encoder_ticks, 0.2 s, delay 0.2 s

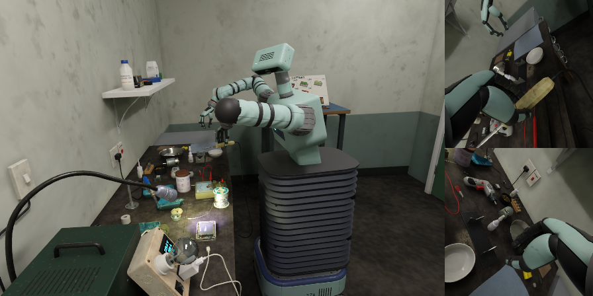R joints 106 117 -94 130 105 -50 30, 451 -344 931, 0 1 -100, 93 37 0, 17, tips 13 25 105, 17 54 106, 3 55 105. L joints 111 47 -83 130 83 -62 73, 381 -49 907, 0 0 -100, -47 88 0, 16, tips 12 -24 104, 17 -52 105, 3 -53 105. Torso joints 150. Base. Camera 487 1189 1303, -7 -95 -32, -99 9 -5
3254,3374,982,3528,3247,1475,2394,17,13,25,105,17,54,106,3,55,105,3314,2587,1105,3528,2998,1338,2882,16,12,-24,104,17,-52,105,3,-53,105,150,0,0,2048

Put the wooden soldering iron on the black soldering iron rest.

3255,3372,984,3531,3244,1471,2402,17,13,25,104,17,53,105,3,54,105,3312,2593,1106,3531,2997,1340,2880,2,15,-50,94,17,-37,99,4,-44,102,150,-11,-115,2007
